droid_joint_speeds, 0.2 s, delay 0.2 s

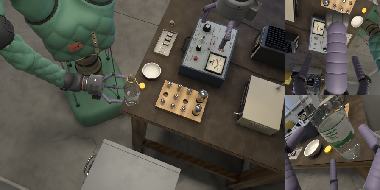R joints 6 40 50 91 116 70 -12, 488 79 905, 50 87 -6, 87 -50 0, 102. L joints 6 30 -4 61 -20 91 -6, 584 359 1246, 0 0 -100, 0 -100 0, 102. Torso joints 253. Camera 924 -60 1817, -38 19 -90, 40 92 3

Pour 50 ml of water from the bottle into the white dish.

[-0.15, 0.09, -0.04, -0.13, 0.12, -0.04, 0.07, 0.00, 0.00, 0.00, 0.00, 0.00, 0.00, 0.00, 0.00, 0.00, 0.000]
